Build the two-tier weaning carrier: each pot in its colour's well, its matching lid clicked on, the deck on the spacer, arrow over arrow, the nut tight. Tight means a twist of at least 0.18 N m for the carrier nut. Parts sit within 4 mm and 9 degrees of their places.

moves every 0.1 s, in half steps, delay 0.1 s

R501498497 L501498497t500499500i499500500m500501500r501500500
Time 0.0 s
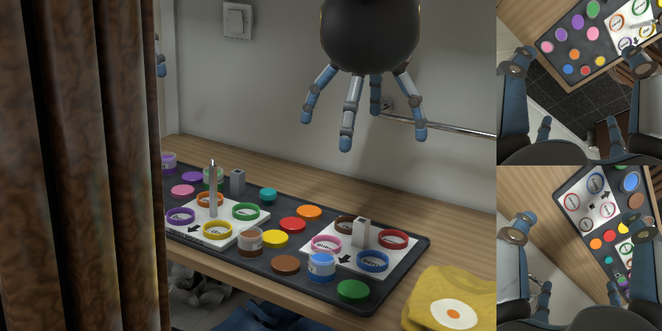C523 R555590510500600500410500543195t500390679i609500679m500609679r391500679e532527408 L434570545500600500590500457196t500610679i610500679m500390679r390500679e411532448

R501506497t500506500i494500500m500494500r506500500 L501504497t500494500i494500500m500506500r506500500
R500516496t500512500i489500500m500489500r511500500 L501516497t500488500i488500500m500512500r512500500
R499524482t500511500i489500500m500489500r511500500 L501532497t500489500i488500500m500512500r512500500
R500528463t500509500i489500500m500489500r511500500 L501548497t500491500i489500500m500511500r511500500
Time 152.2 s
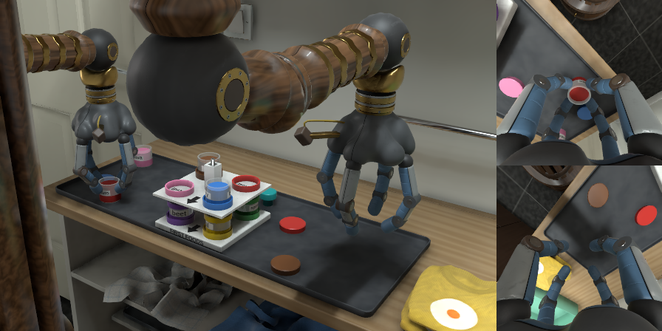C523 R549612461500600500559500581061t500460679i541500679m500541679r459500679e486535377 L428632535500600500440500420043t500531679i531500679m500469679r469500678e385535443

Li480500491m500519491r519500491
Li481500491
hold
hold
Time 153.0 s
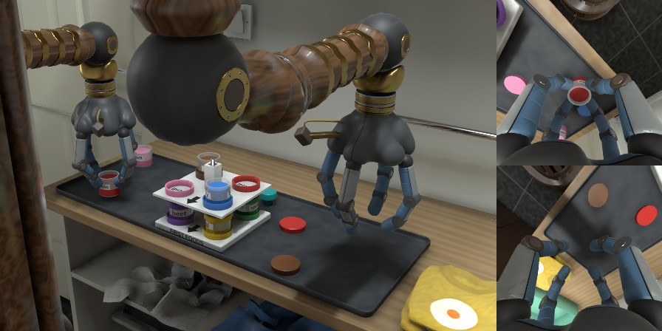C523 R549612461500600500559500581061t500460679i541500679m500541679r459500679e486535377 L428625535500600500440500420041t500530677i530500678m500470677r470501677e384535442

L537430483
L561432476
L579440473
L587450470
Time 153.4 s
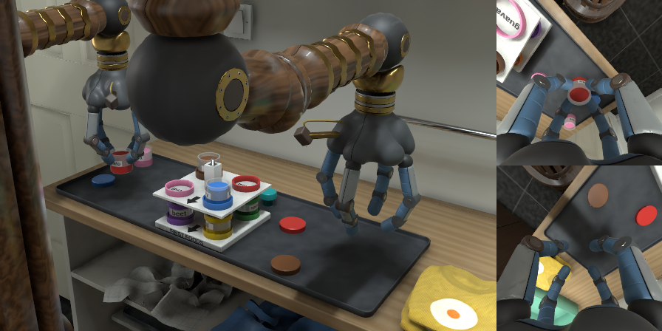C523 R549612461500600500559500581061t500460679i541500679m500541679r459500679e486535377 L443609530500600501440500420041t500530677i530500678m500470677r470501677e385535442

L590454468
L588456469
L588456469499500498500
L587456468
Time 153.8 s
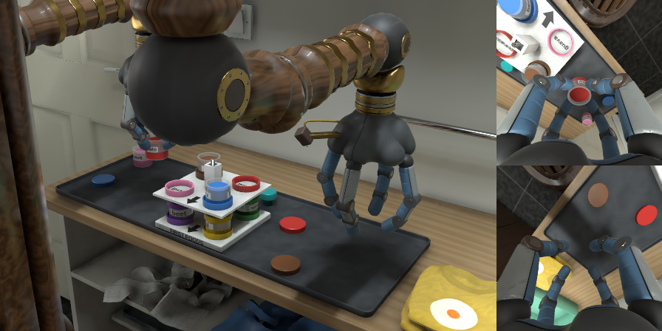C523 R549612461500600500559500581061t500460679i541500679m500541679r459500679e486535377 L461601524500600501441500420041t500530677i530500678m500470677r470501677e390535447

L587456468
L588456469
L588456469
L590458468
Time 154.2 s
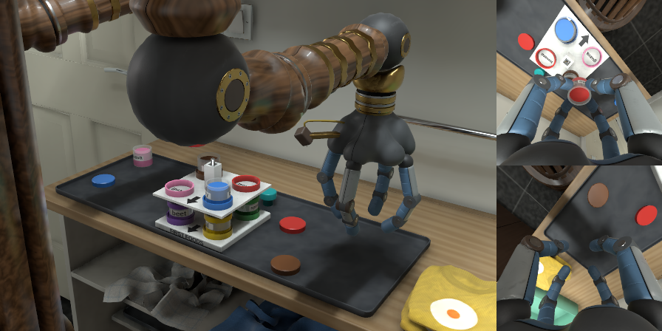C523 R549612461500600500559500581061t500460679i541500679m500541679r459500679e486535377 L484590516500600500441500420041t500530677i530500678m500470677r470501677e399534454

L592470467499498498500
L587492468
L560534477
L532570487
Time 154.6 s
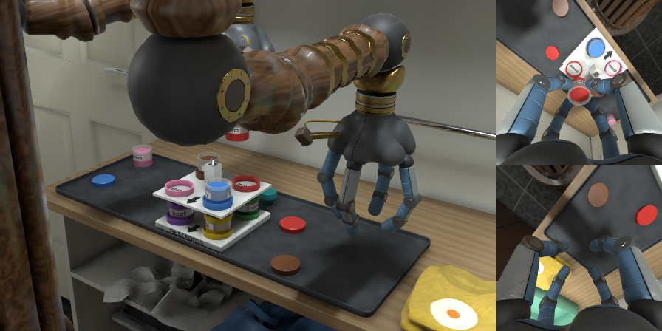C523 R549612461500600500559500581061t500460679i541500679m500541679r459500679e486535377 L499591511499600500441500419041t500530677i530500678m500470677r470501677e409531460

L511568495
L497548500
L493524500
L494508499
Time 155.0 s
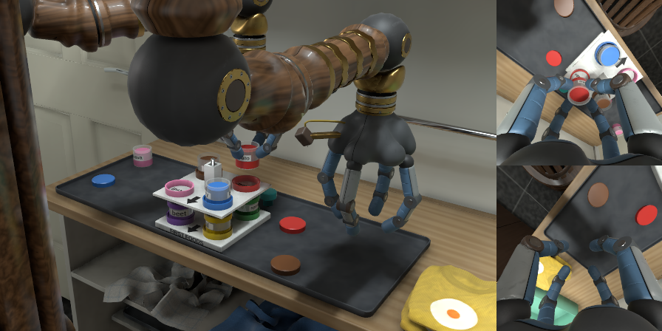C523 R549612461500600500559500581061t500460679i541500679m500541679r459500679e486535377 L501602510500600500441499419041t500530677i530500678m500470677r470501677e410531460

hold
hold
hold
L497512500t500487494i482501491m501518492r518499491
L497526500
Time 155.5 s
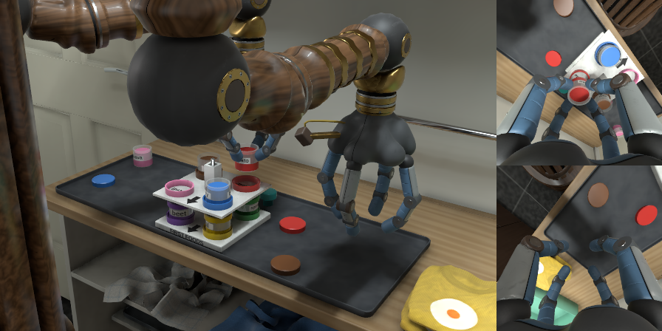C523 R549612461500600500559500581061t500460679i541500679m500541679r459500679e486535377 L501603510500600500441500419041t500530677i530500678m500470677r470501677e410531460

L499530498
L499528498
L496524498
L496518498
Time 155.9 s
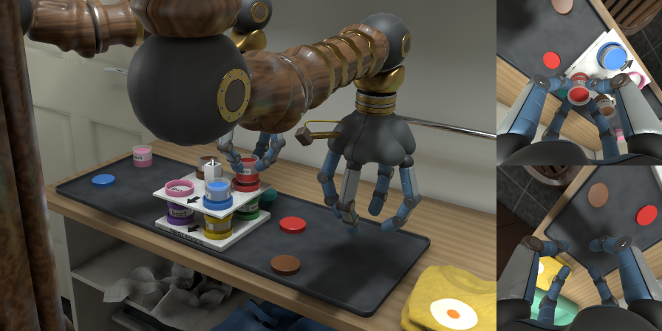C523 R549612461500600500559500581061t500460679i541500679m500541679r459500679e486535377 L501610510500600500441500419040t500530677i530500678m500470678r470500677e410531460

L496512498
L497508500
L497504500
hold
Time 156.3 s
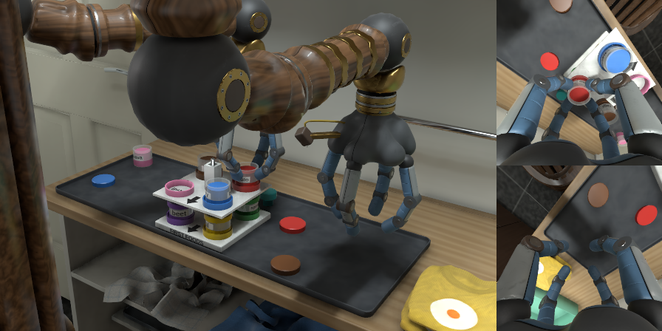C523 R549612461500600500559500581061t500460679i541500679m500541679r459500679e486535377 L501613510500600500441500419040t500530677i530500678m500470678r470500677e410531460

hold
Lt500494497i490501496m500510496r509500496
Lt500501500i499500500m500501500r501500500
Li501500500m500499500r499500500
Lt500501500i501500500m500498500r499500500
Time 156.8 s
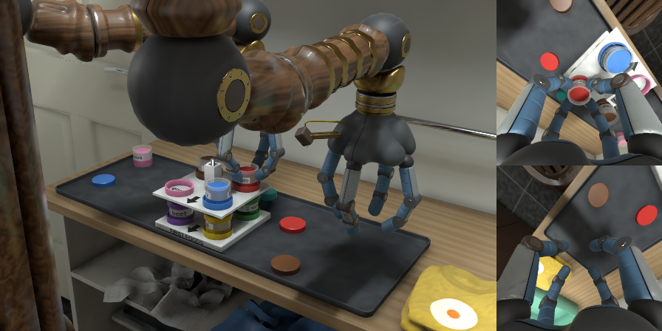C523 R549612461500600500559500581061t500460679i541500679m500541679r459500679e486535377 L501613510500600500441500419044t500532678i532500678m500468678r468500678e410531460

Lt500502500i502500500m500498500r498500500
Lt500503500i502500500m500498500r497500500
Li503500500m500498500
Lt500502500i503500500m500497500
Lt500502500i503500500m500497500r498500500
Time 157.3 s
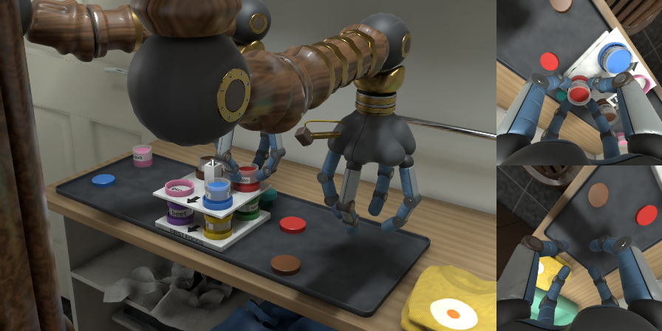C523 R549612461500600500559500581061t500460679i541500679m500541679r459500679e486535377 L501613510500600500441500419049t500535678i534500678m500466678r466500678e410531460

Lt500502501i503500500m500497500r498500501
Lt500502501r498500501
Lr498500501
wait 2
L499486498t500504500i504500500m500496500r496500500
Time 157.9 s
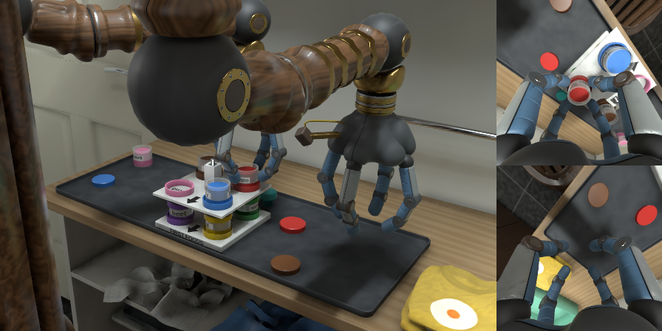C523 R549612461500600500559500581061t500460679i541500679m500541679r459500679e486535377 L501613510500600500441500419055t500537679i537500678m500463678r463500679e410531460

L497470500
L493454505
L484446516
L466454539
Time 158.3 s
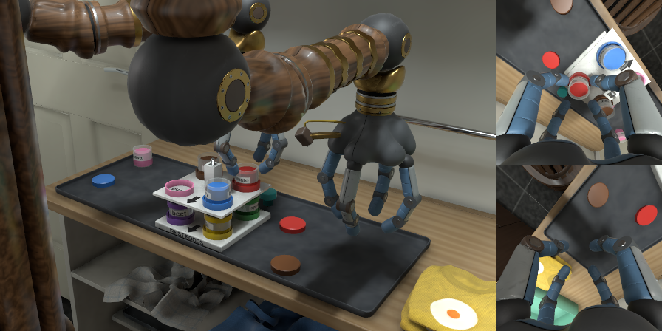C523 R549612461500600500559500581061t500460679i541500679m500541679r459500679e486535377 L500605511501600500441500419062t500541679i541500679m500459678r460500679e409531459

L447472560
L435492571
L432504573
L433510572
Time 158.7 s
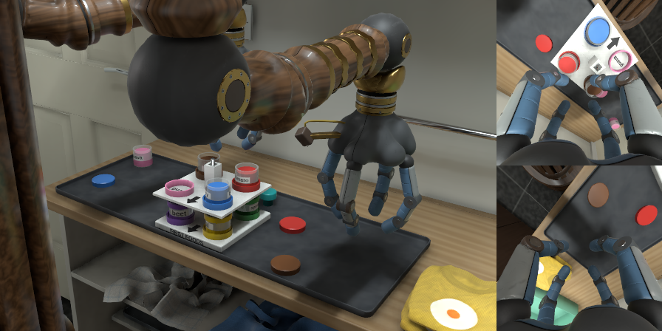C523 R549612461500600500559500581061t500460679i541500679m500541679r459500679e486535377 L489601524501600500441500419063t500541679i541500679m500459678r459500679e405532461

L435512571501500502500
L435514571
L434512573
L434512573
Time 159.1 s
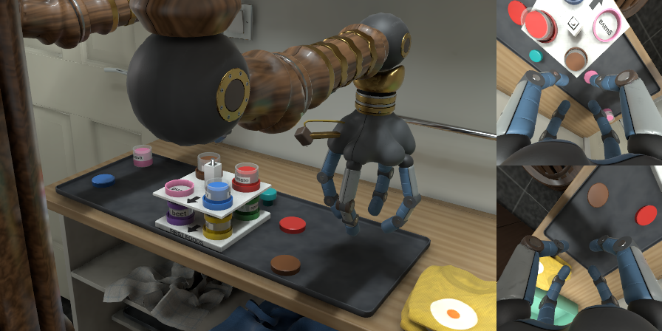C523 R549612461500600500559500581061t500460679i541500679m500541679r459500679e486535377 L474604541500600499441500419063t500541679i541500679m500459678r459500679e403531465

L436512572
L435512571
L435512571
L435512571
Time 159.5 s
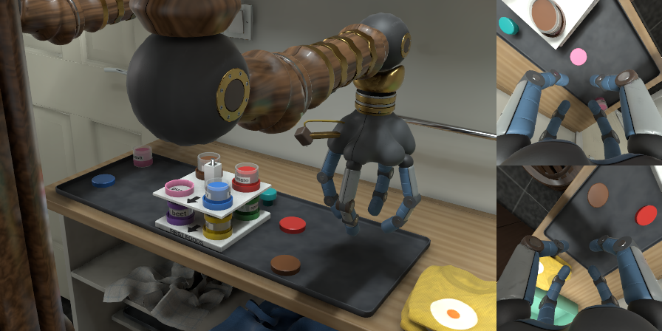C523 R549612461500600500559500581061t500460679i541500679m500541679r459500679e486535377 L460607557500600499441500419063t500541679i541500679m500459678r459500679e403530471

L436514569503502500500
L436516569
L438520568
L445536561
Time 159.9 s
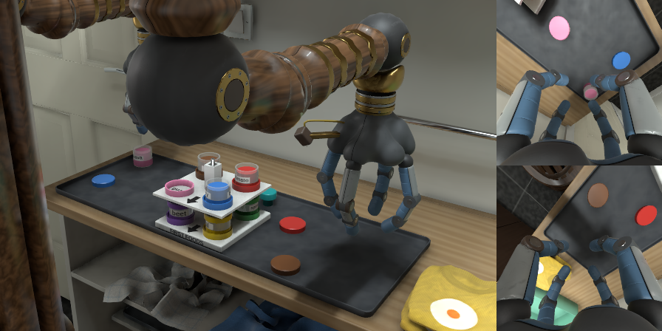C523 R549612461500600500559500581061t500460679i541500679m500541679r459500679e486535377 L444612576500600500440500420063t500541679i541500679m500459678r459500679e403527481

L456550548
L474548526
L490538507
L500520497
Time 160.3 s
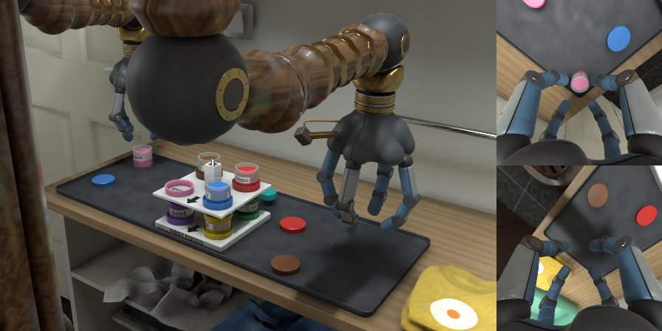C523 R548612461500600500559500581061t500460679i541500679m500541679r459500679e486535377 L438622583500600499440500420063t500541679i541500679m500459678r459500679e403523488

L502504496
hold
L500498497500500500500
hold
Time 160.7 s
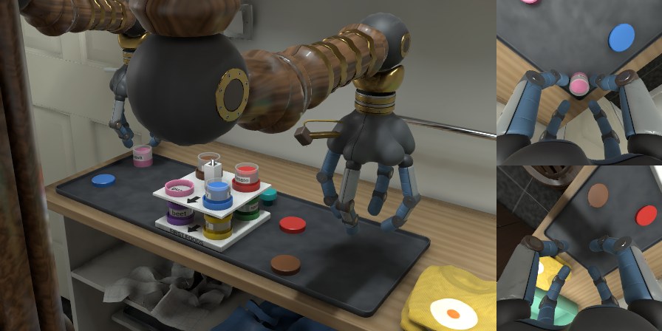C523 R549612461500600500559500581061t500460679i541500679m500541679r459500679e486535377 L438623583500600500440500420063t500541679i541500679m500459678r459500679e403523488

L499498498
hold
hold
hold
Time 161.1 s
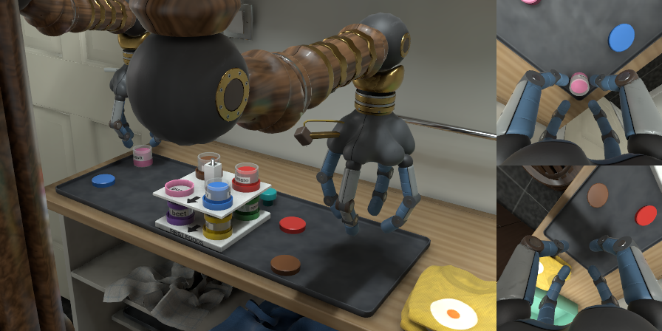C523 R549612461500600500559500581061t500460679i541500679m500541679r459500679e486535377 L438623583500600500440500420063t500541679i541500679m500459678r459500679e403523488

hold
hold
L500498497
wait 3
L499508498
L500518500
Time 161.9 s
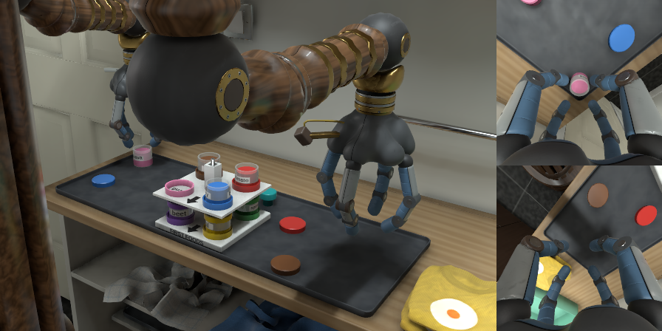C523 R549612461500600500559500581061t500460679i541500679m500541679r459500679e486535377 L438624583500600500440500420063t500541679i541500679m500459678r459500679e404523489

L500526500
L499530498
L499524498
L499514498
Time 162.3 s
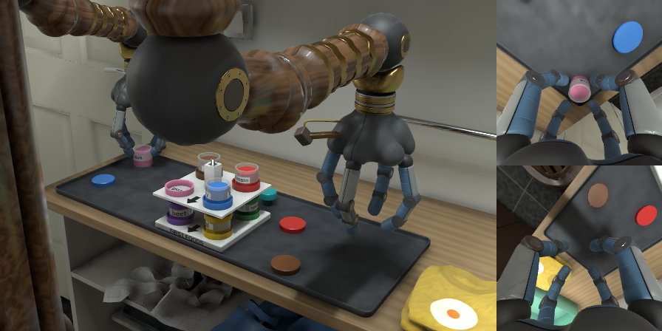C523 R549612461500600500559500581061t500460679i541500679m500541679r459500679e486535377 L438631583500600500440500420063t500541679i541500679m500459678r459500679e405522492

hold
hold
hold
hold
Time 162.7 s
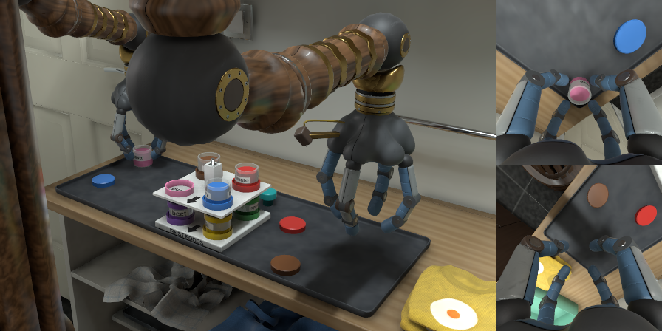C523 R548612461500600500559500581061t500460679i541500679m500541679r459500679e486535377 L438632583500600500440500420063t500541679i541500679m500459678r459500679e405521492

Lt500497500i498500500m500502500r503500500
Lt500492500i492500500m500507500r508500500
L500498497t500488500i489500500m500511500r512500500
Lt500493500i489500500m500511500r507500500
Lt500496498i494500498m500505498r506500497
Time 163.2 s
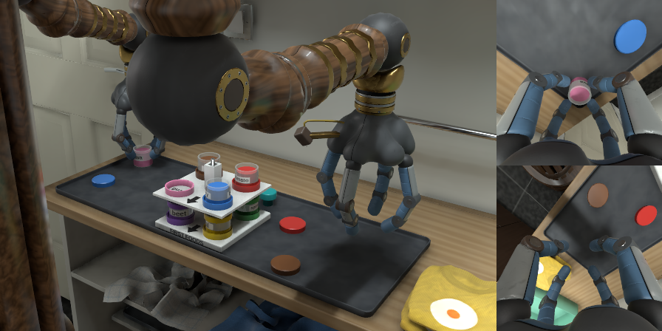C523 R549612461500600500559500581061t500460679i541500679m500541679r459500679e486535377 L438632583500600500440500420046t500532679i533500679m500466679r467500679e405521492

Lt500491495i488500494m500512494r514500493
Lt500485493i481499490m500519490r521500490
Li481499491m500520491r521500491
hold
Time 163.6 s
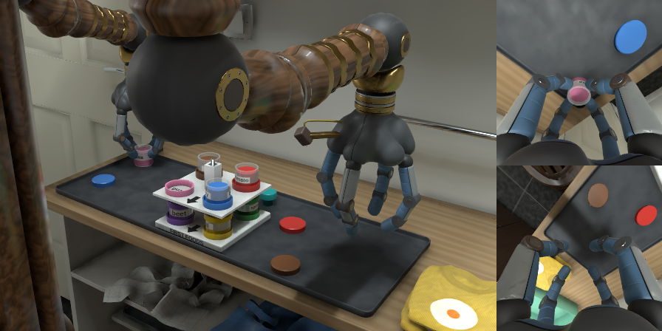C523 R549612461500600500559500581061t500460679i541500679m500541679r459500679e486535377 L438632583500600500440500420041t500529677i530500677m500469677r470500678e405522492

Li482500491
hold
Lr520499490
hold
L499496498
L499484498
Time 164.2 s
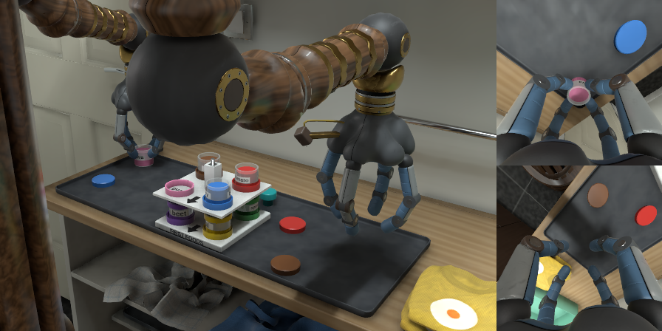C523 R549612461500600500559500581061t500460679i541500679m500541679r459500679e486535377 L438632583500600500440500420040t500529678i530500677m500469678r470500678e405521492

L501472494
L506458481
L513448466
L522452441
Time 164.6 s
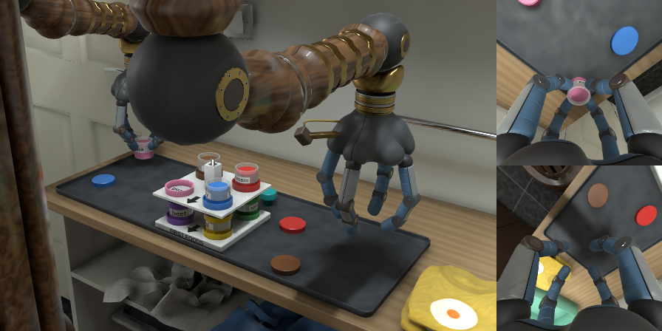C523 R548612461500600500559500581061t500460679i541500679m500541679r459500679e486535377 L440623579500600500440500420040t500529678i530500677m500469678r470500678e403525485

L529462420
L534470410
L535474407
L535478407
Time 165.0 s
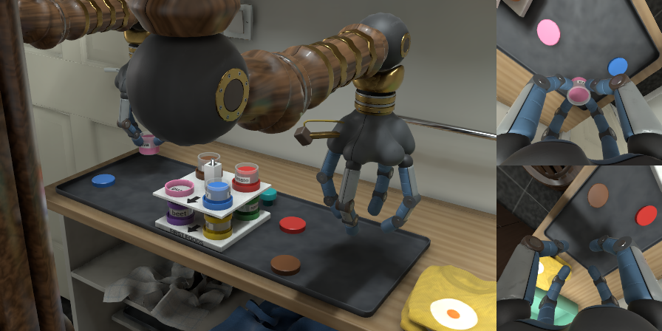C523 R549612461500600500559500581061t500460679i541500679m500541679r459500679e486535377 L448615558500600501440501420040t500529678i530500677m500469678r470500678e399531468

L535478407
L535478407
L535478407497498500500
L536478406
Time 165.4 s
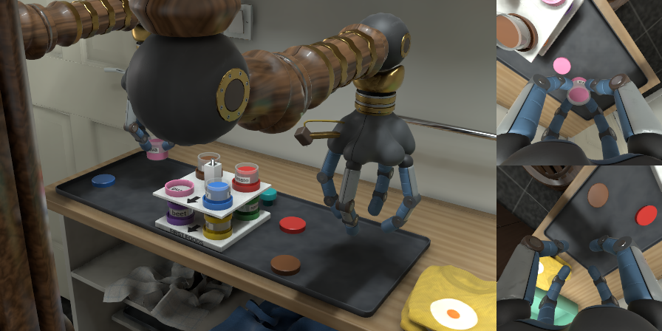C523 R549612461500600500559500581061t500460679i541500679m500541679r459500679e486535377 L455611540500600501441500419040t500529678i530500677m500469678r470500678e394534455

L536476409i482501491m499520490
L535476407
L535478407
L534478410
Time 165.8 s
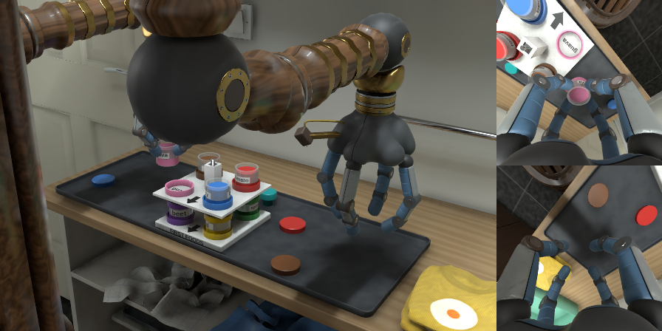C523 R549612461500600500559500581061t500460679i541500679m500541679r459500679e486535377 L463605520500600500441500419040t500529678i530500677m500469678r470500678e390535445

L532480414
L525486431
L516494454
L507498478
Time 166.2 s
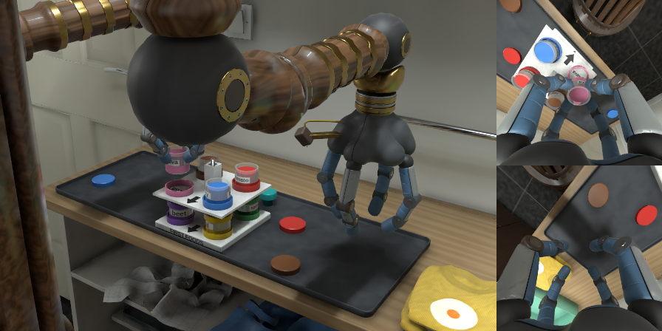C523 R549612461500600500559500581061t500460679i541500679m500541679r459500679e486535377 L469602505500600500441500419040t500529678i530500677m500469678r470500678e387535440

L500500493
hold
hold
hold
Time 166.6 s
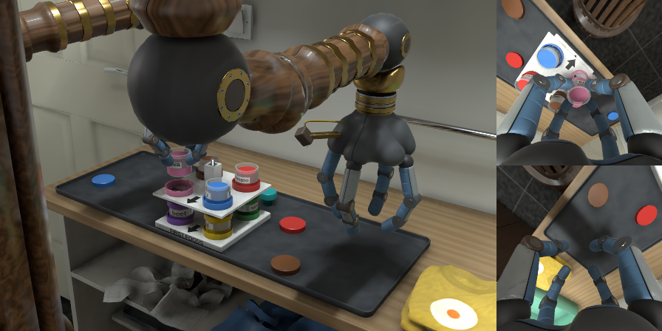C523 R549612461500600500559500581061t500460679i541500679m500541679r459500679e486535377 L469603504500600500441500419040t500529678i530500677m500469678r470500678e387535440

hold
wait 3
L497512500
L497526500
L497532500
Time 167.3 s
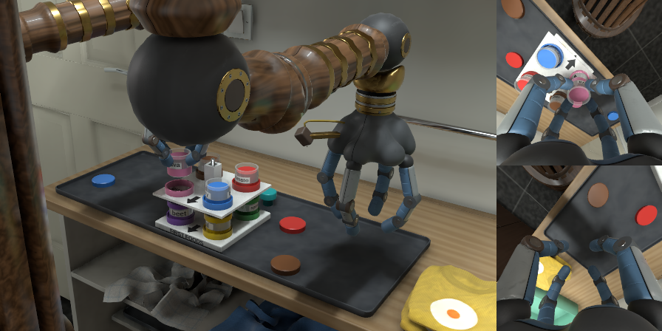C523 R549612461500600500559500581061t500460679i541500679m500541679r459500679e486535377 L469605504500600500441500419040t500529678i530500677m500469678r470500678e387535440

L497528500
L499524498
L499518498
L499512498
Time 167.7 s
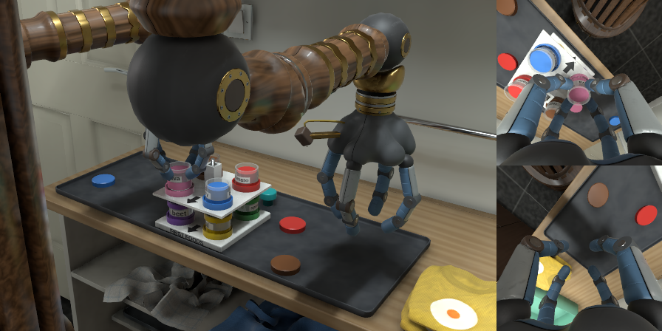C523 R549612461500600500559500581061t500460679i541500679m500541679r459500679e486535377 L469612504500600499441499419040t500529678i530500677m500469678r470500678e387535440

L497508500
L497504500
hold
hold
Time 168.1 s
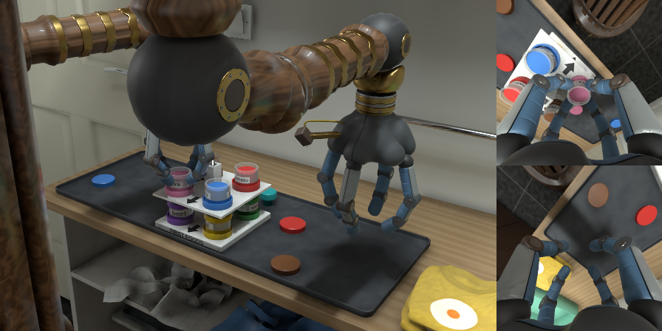C523 R549612461500600500559500581061t500460679i541500679m500541679r459500679e486535377 L469613504500600500441500419041t500529678i530501678m500469678r470500678e387535440

Lt500494497i491501496m500510495r511499495
Lt500501500i499500500m500501500r501500500
Li501500500m500499500r499500500
Lt500501500i501500500m500498500r498500500
Lt500501500i502500500m500498500r498500500
Lt500502500i502500500m500498500r498500500
Lt500504500i504500500m500497500r497500500
Li502500500r496500500
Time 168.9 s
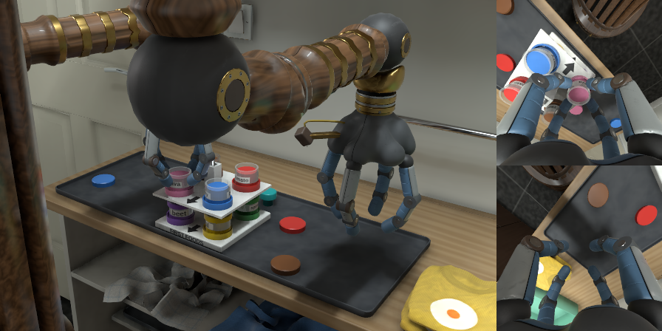C523 R549612461500600500559500581061t500460679i541500679m500541679r459500679e486535377 L469613504500600500441500419048t500533678i534501678m500466678r467500678e387535440

L499498498t500503500i503499500
Lt500502501i502499501m500498501
Lt500502501r498500501
Li502500501
Lt500501500i501500500r499500500
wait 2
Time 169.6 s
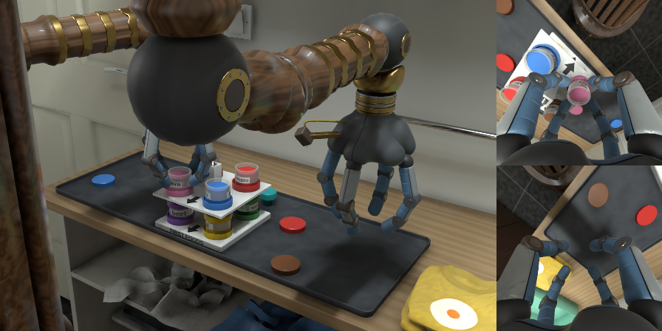C523 R549612461500600500559500581061t500460679i541500679m500541679r459500679e486535377 L469613504500600500441500419055t500537679i537500679m500463679r463500679e387535440

L499486498t500503500i503500500m500496500r497500500
L497472500500498500500
L497460510500494500500i503500500
L496452525500492500500t500501500
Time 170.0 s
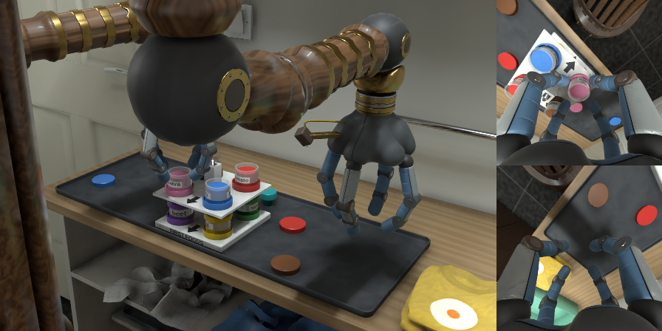C523 R549612461500600500559500581061t500460679i541500679m500541679r459500679e486535377 L469607505500600500443500418061t500540679i540500679m500460679r460500679e387535440

L494460553500486500500
L494476578500480500500
L495486589500478500500
L493490593500478500500
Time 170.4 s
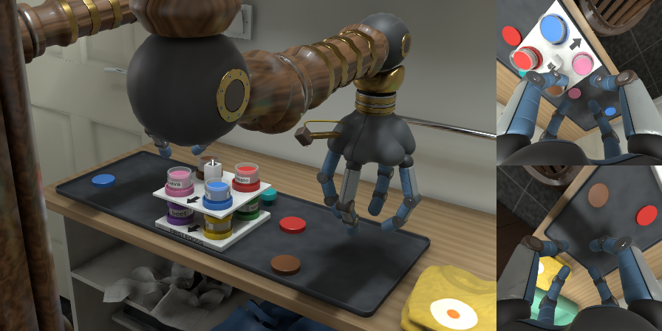C523 R549612461500600500559500581061t500460679i541500679m500541679r459500679e486535377 L468601521500600500454500411062t500541679i541500679m500459679r460500679e393535449

L492498589500478500500
L492510582501476502500
L494540561503478500500
L495568538502478499500
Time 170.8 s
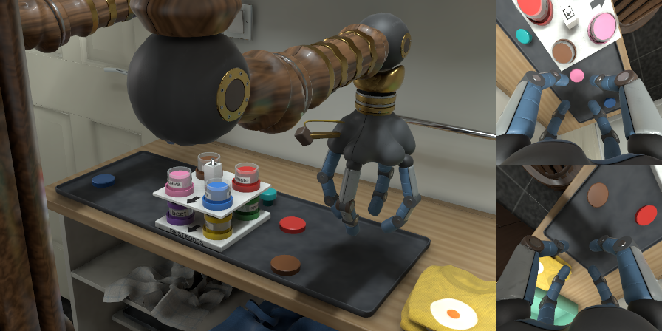C523 R549612461500600500559500581061t500460679i541500679m500541679r459500679e486535377 L467605539500600499471499404062t500541679i541500679m500459679r460500679e399533460

L496584515502478499500
L498586504502478499500
L498568497502484499500
L498542497503490498500
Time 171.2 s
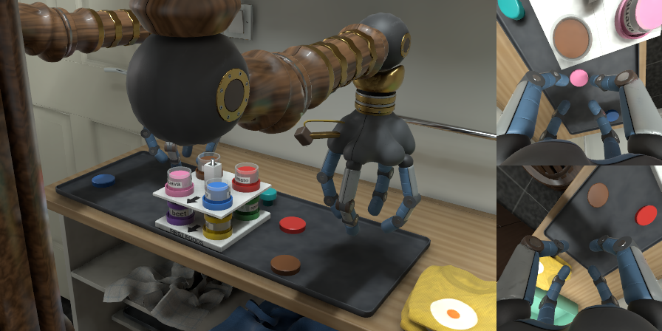C523 R549612461500600500559500581061t500460679i541500679m500541679r459500679e486535377 L466623541500600499486499401062t500541679i541500679m500459679r460500679e401532463

L498520497
L498506497
hold
hold
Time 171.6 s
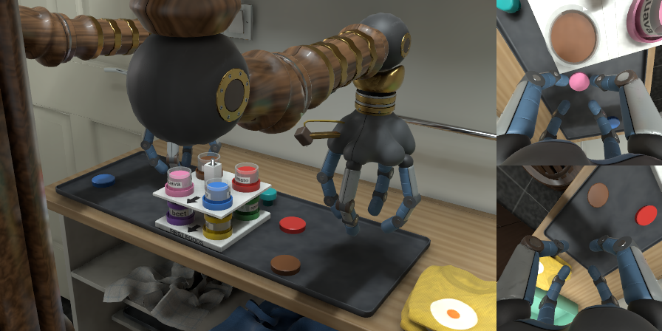C523 R549612461500600500559500581061t500460679i541500679m500541679r459500679e486535377 L466626541500600500488500401062t500541679i541500679m500459679r460500679e401532463

hold
L500514497
L500530497500498500500
L499536496
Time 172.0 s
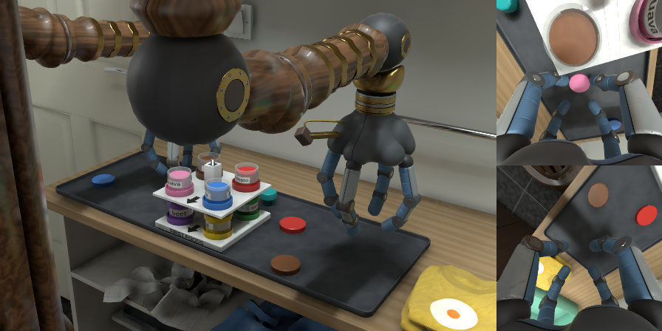C523 R549612461500600500559500581061t500460679i541500679m500541679r459500679e486535377 L467629541500600500488500401062t500541679i541500679m500459679r460500679e402532464

L498534497
L498528497
L499522498
L499516498
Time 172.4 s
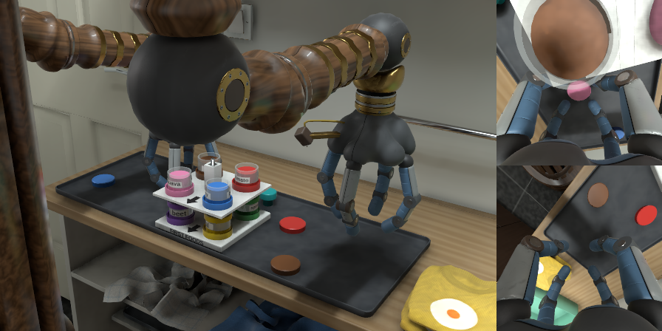C523 R549612461500600500559500581061t500460679i541500679m500541679r459500679e486535377 L467636541500600500489500401062t500541679i541500679m500459679r460500679e403531465

L499510498
L499506498
hold
Lm499500500r499499500
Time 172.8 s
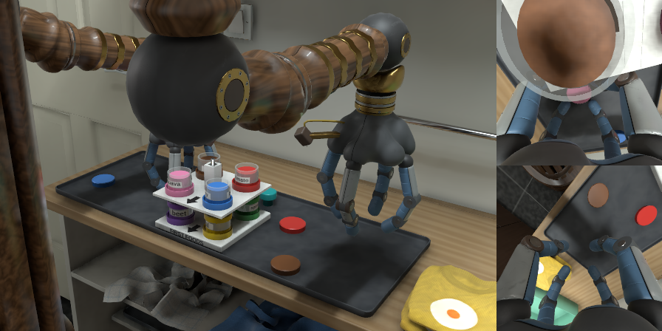C523 R549612461500600500559500581061t500460679i541500679m500541679r459500679e486535377 L467638541500600500489500401062t500541679i541500679m500459679r459501679e404531466

hold
Lt500497500i498500500m499502500r502499500
Lt500491500i492500500m500508500r508499500
Lt500497500i499500500m500502500r501500500
Lt500495498i494500498m500506498r505500498
Lt500491496i490500496m500510496r510500496
